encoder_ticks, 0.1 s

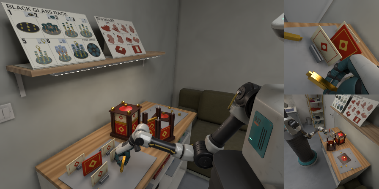R joints 20 5 87 10 -69 -7, 553 -253 70, 1 0 -100, 99 12 1, 9, tips 15 35 124, 24 59 126, 6 59 125, -10 40 61, -21 39 55. Torso joints 443. Base. Camera 346 436 724, 14 -93 -33, -99 -15 0
2271,2108,3034,2157,1264,1964,9,15,35,124,24,59,126,6,59,125,-10,40,61,-21,39,55,443,0,0,2048

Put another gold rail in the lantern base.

2271,2220,3114,2332,1174,1889,0,16,52,118,22,50,123,5,50,122,-10,41,58,-21,40,54,443,0,0,2048
